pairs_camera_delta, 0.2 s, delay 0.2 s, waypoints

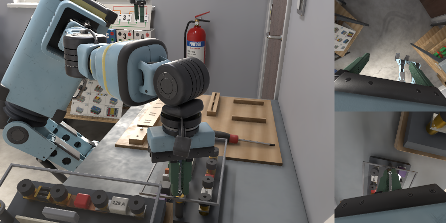R 23 143 605, 0 92 38, -98 8 -20, 9. L -146 -487 1688, 0 92 39, 30 37 -88, 110. Base. Camera 1255, 0 -92 -39

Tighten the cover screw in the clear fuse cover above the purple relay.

R: position x=+0 y=+0 z=-1 rotation rx=-0.3 ry=+47.3 rz=+19.3 grip=-9 | L: position x=+0 y=+0 z=+0 | base forward=+0 left=+1 turn_left=+0.0
